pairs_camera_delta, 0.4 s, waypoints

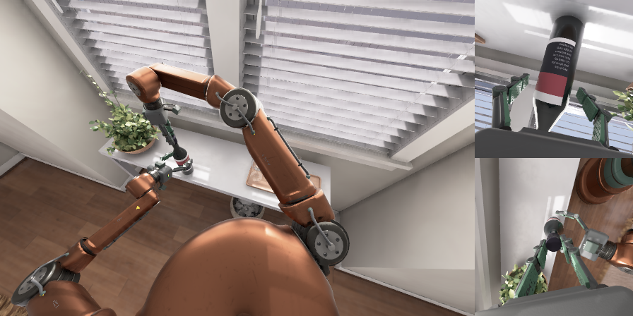R -308 -95 736, -1 56 83, 15 82 -55, 33. L -309 -2 869, 37 -45 82, -91 -34 23, 112. Camera 863, 0 -56 -83

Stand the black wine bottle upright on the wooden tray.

R: position x=+4 y=-16 z=-29 grip=-33 | L: position x=-29 y=+37 z=-64 rotation rx=-0.2 ry=-0.1 rz=-0.5
